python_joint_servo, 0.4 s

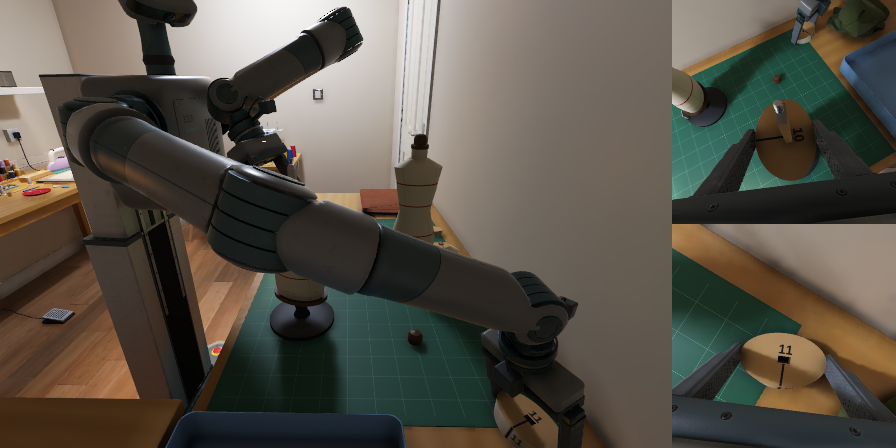R joints 83 35 -111 50 -73 50 -17, 817 -379 18, 26 14 -96, 47 -88 0, 114. L joints 116 -10 -97 130 -105 85 128, 391 -146 280, 54 -14 -83, -26 -97 0, 80. Torso joints 699. Base. Camera 563 -780 528, -13 91 -40, 99 13 -2
right.servo_j([1.448, 0.606, -1.943, 0.877, -1.269, 0.877, -0.296])
right.gripper.move(0.114)
left.servo_j([2.028, -0.179, -1.693, 2.266, -1.835, 1.481, 2.240])
left.gripper.move(0.080)
torso.move(0.699)
base.move(0.000, 0.000, 0.000)

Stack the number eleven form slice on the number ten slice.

right.servo_j([1.504, 0.633, -1.950, 0.932, -1.258, 0.917, -0.327])
right.gripper.move(0.104)
left.servo_j([2.028, -0.179, -1.694, 2.264, -1.835, 1.481, 2.237])
left.gripper.move(0.106)
